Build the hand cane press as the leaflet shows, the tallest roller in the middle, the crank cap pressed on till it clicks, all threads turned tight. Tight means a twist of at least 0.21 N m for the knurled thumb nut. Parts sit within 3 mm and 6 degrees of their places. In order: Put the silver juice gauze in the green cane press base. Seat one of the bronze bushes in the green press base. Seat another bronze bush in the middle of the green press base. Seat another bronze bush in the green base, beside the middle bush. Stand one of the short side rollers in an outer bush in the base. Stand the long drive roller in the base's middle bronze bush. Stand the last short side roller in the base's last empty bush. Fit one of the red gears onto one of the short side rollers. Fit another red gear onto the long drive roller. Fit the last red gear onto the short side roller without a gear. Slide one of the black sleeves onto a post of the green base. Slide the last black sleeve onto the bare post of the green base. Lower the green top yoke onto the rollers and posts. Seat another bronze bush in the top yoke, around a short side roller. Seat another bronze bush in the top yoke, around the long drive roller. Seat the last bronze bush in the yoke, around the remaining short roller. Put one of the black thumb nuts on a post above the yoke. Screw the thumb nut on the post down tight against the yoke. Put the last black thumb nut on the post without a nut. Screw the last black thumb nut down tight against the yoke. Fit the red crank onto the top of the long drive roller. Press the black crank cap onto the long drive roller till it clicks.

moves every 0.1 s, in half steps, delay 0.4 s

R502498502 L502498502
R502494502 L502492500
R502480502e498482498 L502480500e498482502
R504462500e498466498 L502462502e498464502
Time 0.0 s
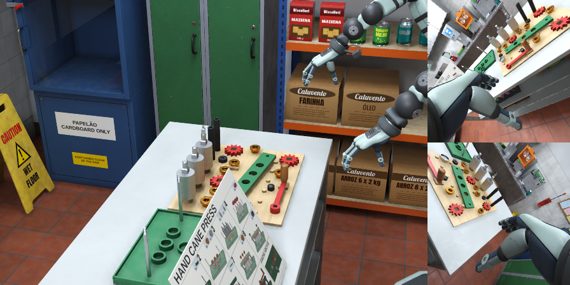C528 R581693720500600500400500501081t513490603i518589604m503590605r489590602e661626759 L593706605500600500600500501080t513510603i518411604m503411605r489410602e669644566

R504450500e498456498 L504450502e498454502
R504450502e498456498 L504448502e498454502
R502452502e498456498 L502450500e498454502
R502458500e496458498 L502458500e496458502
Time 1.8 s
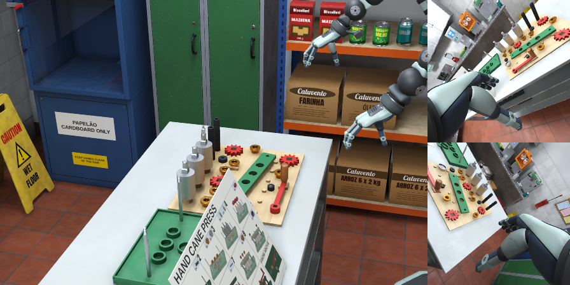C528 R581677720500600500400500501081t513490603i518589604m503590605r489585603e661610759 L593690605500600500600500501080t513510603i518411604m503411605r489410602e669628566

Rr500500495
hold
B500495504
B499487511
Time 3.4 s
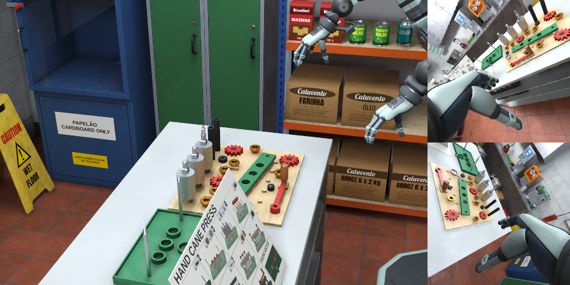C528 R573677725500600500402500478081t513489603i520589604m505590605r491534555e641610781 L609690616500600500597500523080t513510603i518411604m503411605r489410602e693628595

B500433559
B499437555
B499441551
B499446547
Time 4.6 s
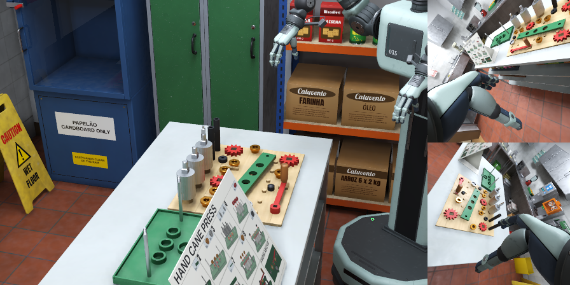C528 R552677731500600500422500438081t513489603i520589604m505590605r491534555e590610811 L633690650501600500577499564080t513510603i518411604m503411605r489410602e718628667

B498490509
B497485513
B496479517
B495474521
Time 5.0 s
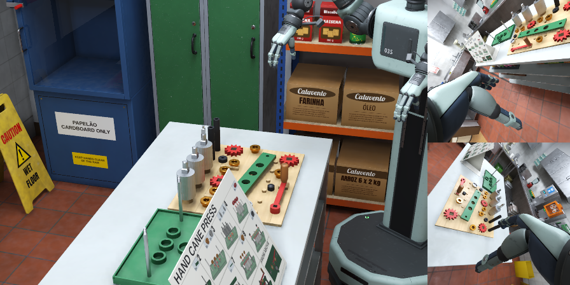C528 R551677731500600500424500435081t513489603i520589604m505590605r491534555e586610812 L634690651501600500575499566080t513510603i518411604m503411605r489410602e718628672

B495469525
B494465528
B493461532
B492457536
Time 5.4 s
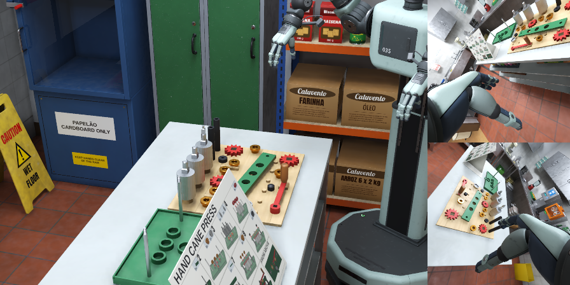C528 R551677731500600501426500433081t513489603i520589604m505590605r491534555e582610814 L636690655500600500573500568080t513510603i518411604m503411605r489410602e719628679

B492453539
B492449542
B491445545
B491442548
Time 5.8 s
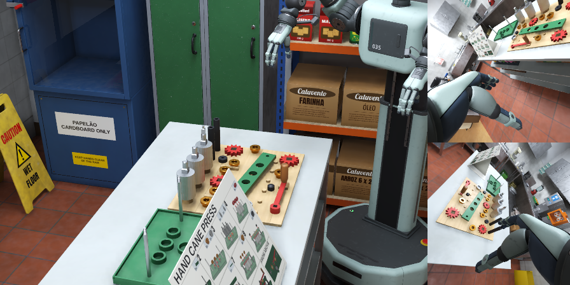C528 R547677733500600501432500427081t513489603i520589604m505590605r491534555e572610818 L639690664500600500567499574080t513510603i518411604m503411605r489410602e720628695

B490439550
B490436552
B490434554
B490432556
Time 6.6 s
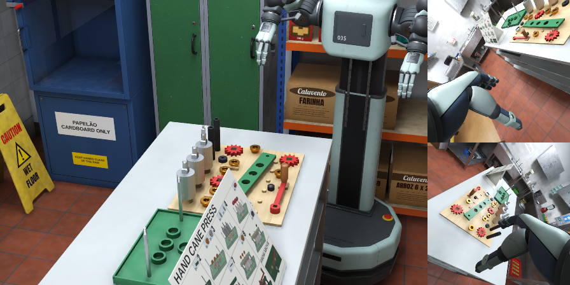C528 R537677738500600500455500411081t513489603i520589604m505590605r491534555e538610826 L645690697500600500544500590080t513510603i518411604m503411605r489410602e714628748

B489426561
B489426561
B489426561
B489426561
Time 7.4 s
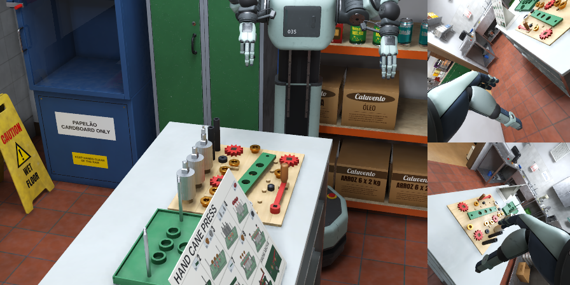C528 R523677739500600500489500401081t513489603i520589604m505590605r491534555e493610822 L638690738500600500510500600080t513510603i518411604m503411605r489410602e685628810

B490434554
B490436552
B490439550
B491442548
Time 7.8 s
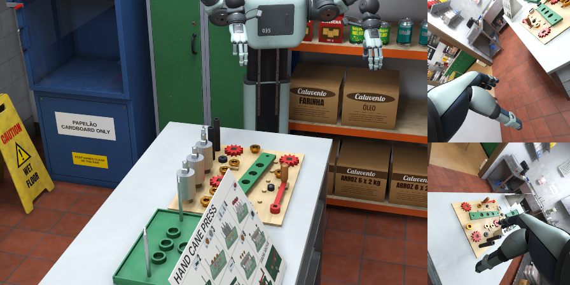C528 R516677738500600500506500400081t513489603i520589604m505590605r491534555e472610814 L629690757500600500492500600080t513510603i518411604m503411605r489410602e663628836

B491446545
B492449542
B492453538
B493457535
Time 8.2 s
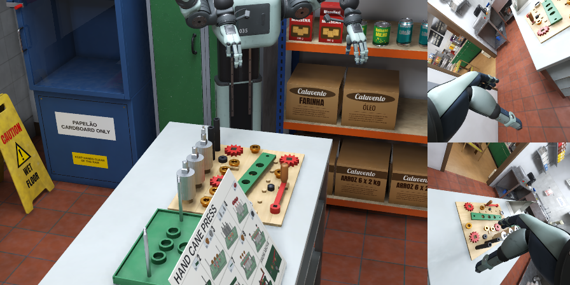C528 R509677735500600500522500402081t513489603i520589604m505590605r491534555e454610804 L619690772500600500477500597080t513510603i518411604m503411605r489410602e640628856

B493461532
B494465529
B494470525
B495475521
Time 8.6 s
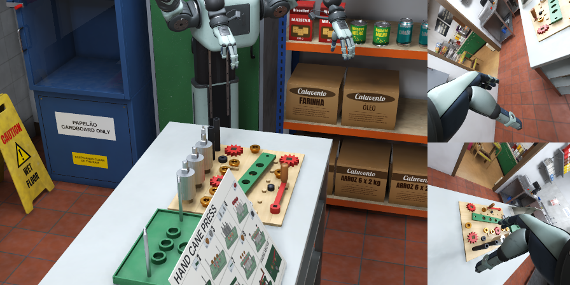C528 R505677733500600500534500406081t513489603i520589604m505590605r491534555e441610793 L608690783500600501465500594080t513510603i518411604m503411605r489410602e619628869

B496480517
B497485513
B498489508
B499494504
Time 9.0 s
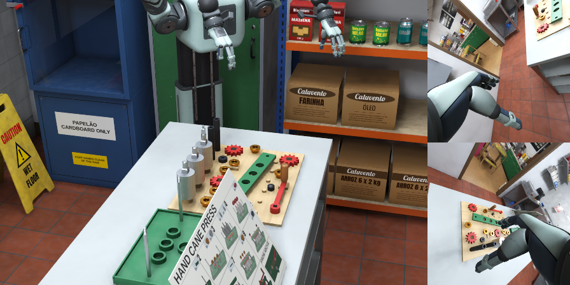C528 R502677731500600500542500409081t513489603i520589604m505590605r491534555e433610786 L601690790500600501457500590080t513510603i518411604m503411605r489410602e604628876

B499496503
B496493508
B491485516
B486476524
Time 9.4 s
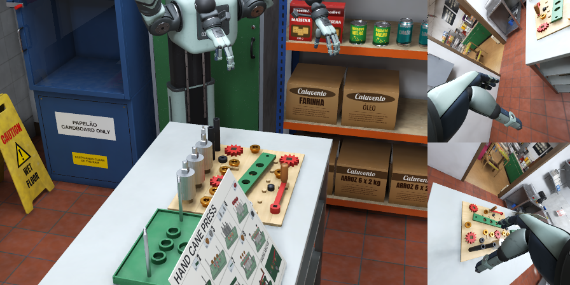C528 R501677730500600500546500411081t513489603i520589604m505590605r491534555e430610782 L597690793500600501453500588080t513510603i518411604m503411605r489410602e597628879

B481468532
B477461539
B474455545
B472449551
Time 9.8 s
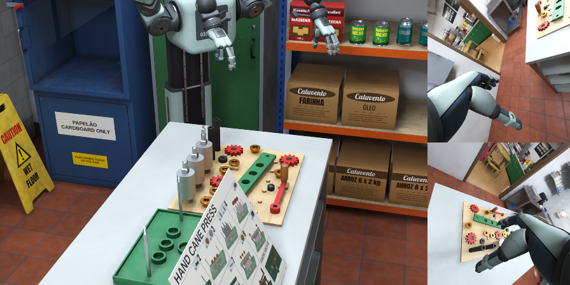C528 R502677730499600500548501412081t513489603i520589604m505590605r491534555e428610781 L597691796499600501451499587080t513510603i518411604m503411605r489410602e592628882

B470445555
B468441559
B467439561
B467438562
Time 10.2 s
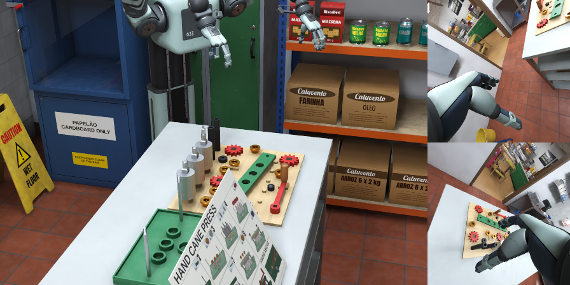C528 R497677734500600500557500418081t513489603i520589604m505590605r491534555e419610776 L584690810500600500442500581080t513510603i518411604m503411605r489410602e571627895

B467439561
B467440559
B469443556
B471447553
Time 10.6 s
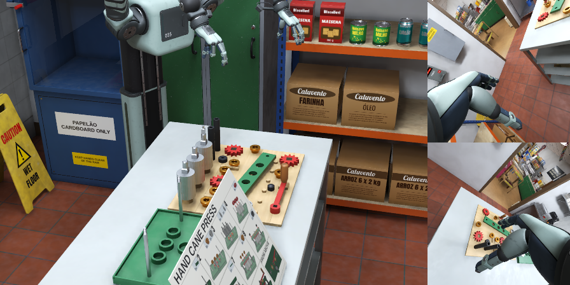C528 R492677739499600500571500429081t513489603i520589604m505590605r491534555e408610767 L565690828500600500428499570080t513510603i518411604m503411605r489410602e538628910

B474452548
B476458542
B480465535
B484472528
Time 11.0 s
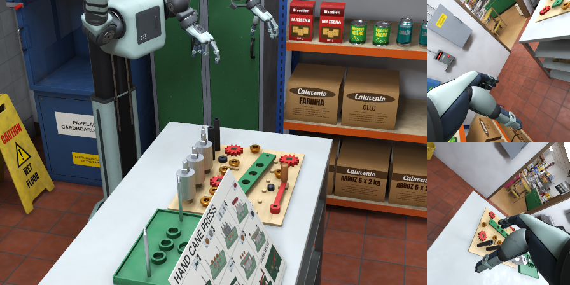C528 R485677743500600500582500443081t513489603i520589604m505590605r491534555e398610756 L541690843500600500417500556080t513510603i518411604m503411605r489410602e500628919

B489480520
B493489512
hold
hold
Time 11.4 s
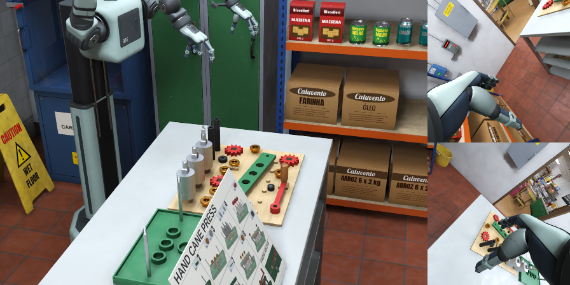C528 R480677744500600500589500454081t513489603i520589604m505590605r491534555e393610746 L522690851500600501411500545080t513510603i518411604m503411605r489410602e473628922

hold
hold
hold
hold
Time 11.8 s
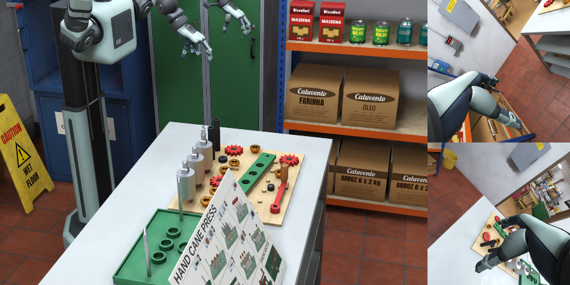C528 R479677745500600500590500457081t513489603i520589604m505590605r491534555e391610743 L516690853500600501409500541080t513510603i518411604m503411605r489410602e464628922

hold
hold
hold
B500499501
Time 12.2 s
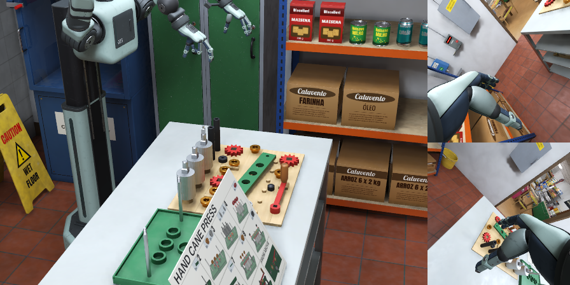C528 R479677746500600500590500457081t513489603i520589604m505590605r491534555e391610744 L517690854500600500409499541080t513510603i518411604m503411605r489410602e464628922

B499495504
B497488510
B496481517
B494474524
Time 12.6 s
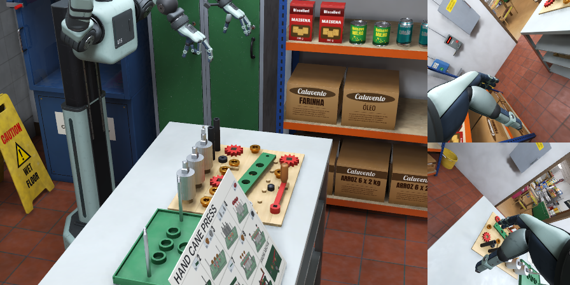C528 R479677745500600500590500457081t513489603i520589604m505590605r491534555e391610744 L517690854500600500409500541080t513510603i518411604m503411605r489410602e464628922

B493467529
B492460534
B491455540
B490450545
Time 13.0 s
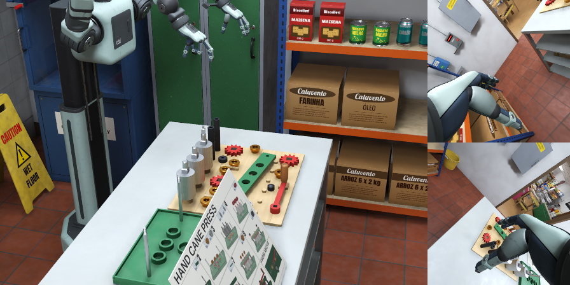C528 R479677745499600500592500460081t513489603i520589604m505590605r491534555e391610740 L514690855499600500408499539080t513510603i518411604m503411605r489410602e459628921

B489445549
B489440553
B488436556
B488433559
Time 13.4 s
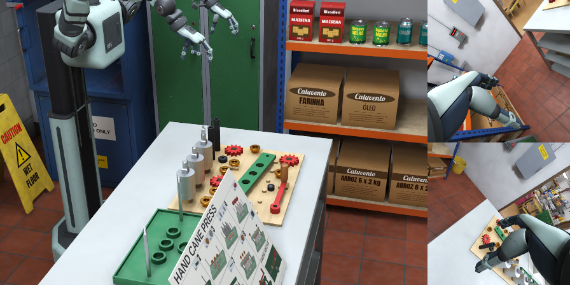C528 R478677742500600500595500469081t513489603i520589604m505590605r491534555e391610729 L502690855500600500404500530080t513510603i518411604m503411605r489410602e441627915

B487430561
B487428563
B487428564
B488428564
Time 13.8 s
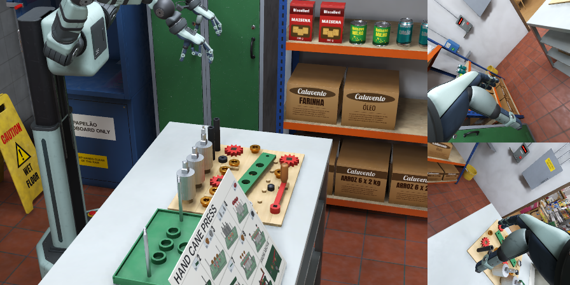C528 R478677738500600500599500484081t513489603i520589604m505590605r491534555e394610711 L484690853500600500401500514080t513510603i518411604m503411605r489410602e414628903

B488428563
B487429562
B487431561
B488434559
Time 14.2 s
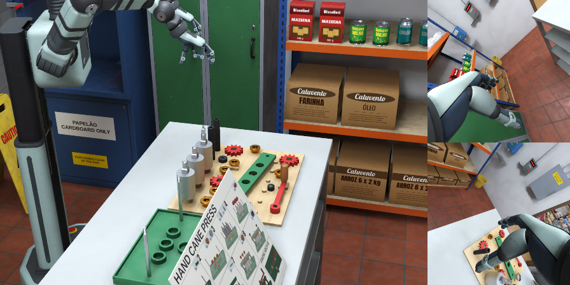C528 R479677732500600500600500503081t513489603i520589604m505590605r491534555e401610691 L464690847500600500400500496080t513510603i518411604m503411605r489410602e386628883

B489437556
B489441552
B489446548
B490451543
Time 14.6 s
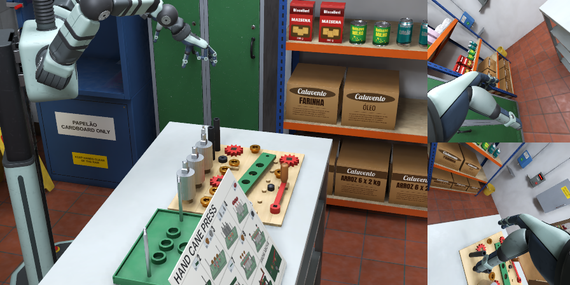C528 R481677727500600500598500521081t513489603i520589604m505590605r491534555e412610673 L445690837499600500403499477080t513510603i518411604m503411605r489410602e361628858

B491456538
B492462533
R497498501 B494469528
B495476522
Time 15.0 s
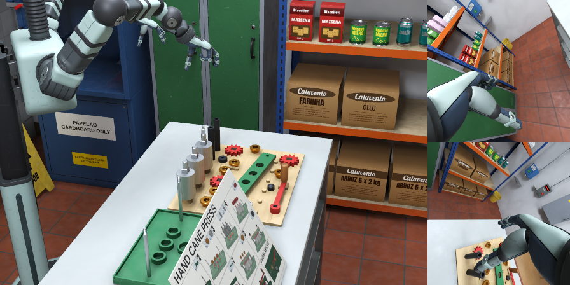C528 R483677724500600500593500536081t513489603i520589604m505590605r491534555e424610659 L430690826499600500407500462080t513510603i518411604m503411605r489410602e344628834

B496483515
B497490509
hold
hold
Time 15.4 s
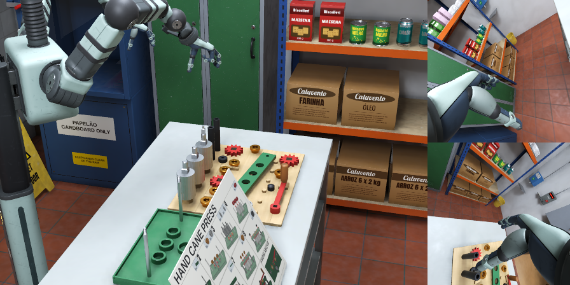C528 R485677721500600500589500546081t513489603i520589604m505590605r491534555e432610651 L422690817499600500412500453080t513510603i518411604m503411605r489410602e335628817

hold
hold
hold
hold
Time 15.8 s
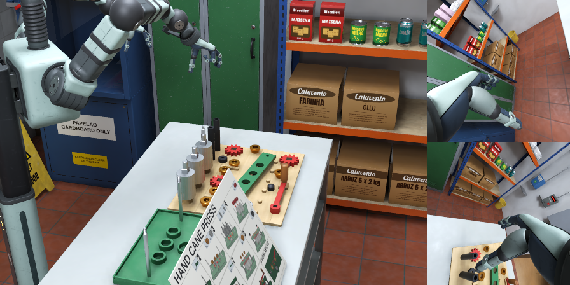C528 R485677720500600500588500548081t513489603i520589604m505590605r491534555e435610648 L419690815499600500413500450080t513510603i518411604m503411605r489410602e333628812

E496501
E479504
E450509
E416516
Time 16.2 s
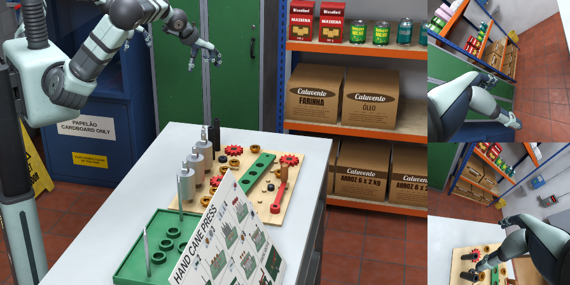C528 R485677721500600500588500548081t513489603i520589604m505590605r491534555e435610648 L419690815499600500413499450080t513510603i518411604m503411605r489410602e333628812

E385521
E364525
E356527
E362526
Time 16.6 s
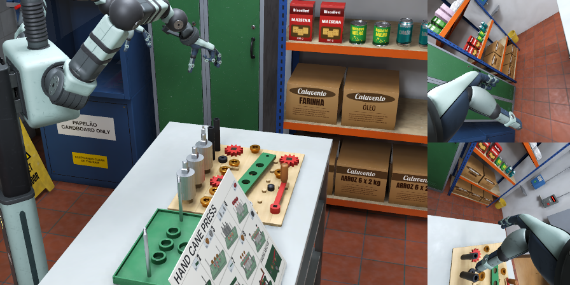C528 R485677721500600500588500548081t513489603i520589604m505590605r491534555e435610648 L419690815499600500413500450080t513510603i518411604m503411605r489410602e333628812

E381522
E412516
E448510
hold
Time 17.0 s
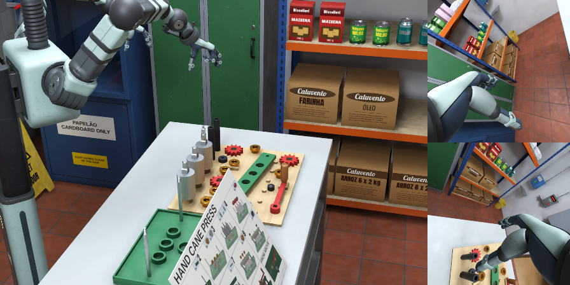C528 R485677721500600500588500548081t513489603i520589604m505590605r491534555e435610648 L419690815499600500413500450080t513510603i518411604m503411605r489410602e333628812

hold
hold
hold
hold
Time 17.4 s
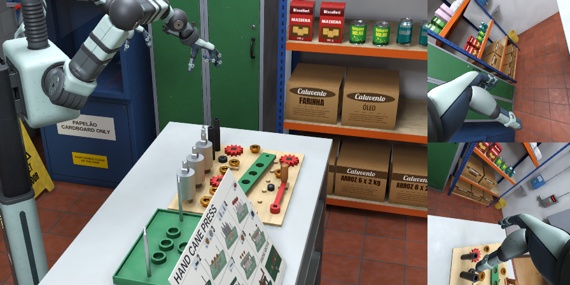C528 R485677721500600500588500548081t513489603i520589604m505590605r491534555e435610648 L419690815499600500413500450080t513510603i518411604m503411605r489410602e333628812

hold
R503492476500502500500t500502501i500495501m500498500
R510490451500506500500t500505501i500492501m500494500
R518512424500510500500t500508501i500489501m500491500
R522538408500510500500t500510501i500493500m500489500
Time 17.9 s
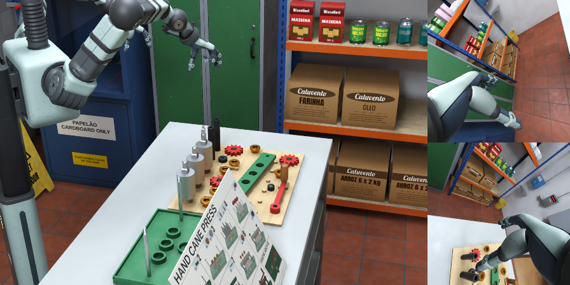C528 R485677721500600500588500548081t513489603i520589604m505590605r491534555e435610648 L419690815499600500413500450080t513510603i518411604m503411605r489410602e333628812

R525552400502512499500t500506500i500496500m500490500
R526556401500512500500t500505500i500496500m500495500
R524556402500512500500t500504500m500496500
R522554403500512500500t500505500i500498500e505550431
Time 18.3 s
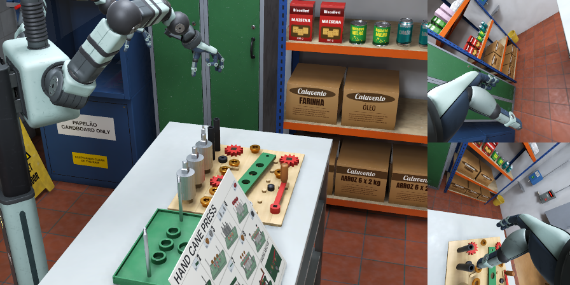C528 R488678710500600499590501544073t513496604i520579606m505583605r491534555e434611641 L419690815500600500413500450080t513510603i518411604m503411605r489410602e333628812

R520554404500512500500t500517500i500493500m500491499r500500498e503556432
R522554403499512498500t500502500i500499500m500499500r501500500
R524554402499512498500t500498500m500501500r500500501
R524552402500512500500r500500501e495586432
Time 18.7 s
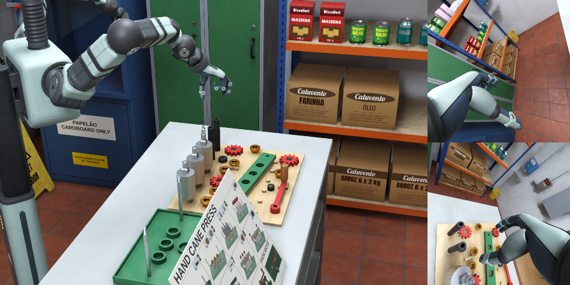C528 R493691689500600500593500536060t513502605i520575605m505575605r491534555e436619626 L419690815499600500413499450080t513510603i518411604m503411605r489410602e333628812

R524552402500514500500m500502500e495614429
R524554402499514498500e491628439
R524554402499512498500e483624452
R522554403500512500500
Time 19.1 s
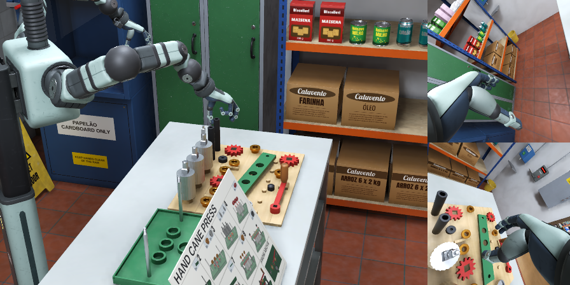C528 R498702668500600500596500528053t513507605i520573606m505573605r492534555e435631611 L419690815499600500413500450080t513510603i518411604m503411605r489410602e333628812

R520554404500512500500e476592477
R520554404498512501500e473562480
R521554402497514499500
R521552406499512498500
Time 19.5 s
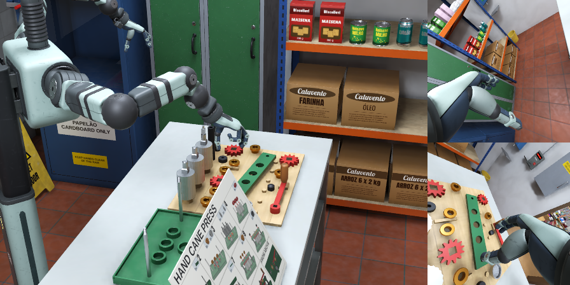C528 R504714647500600501598500519056t513505605i520573605m505574605r492534555e432658597 L419690815499600500413499450080t513510603i518411604m503411605r489410602e333628812

R518554421499510498500
R514554438499508498500
R506534465
hold
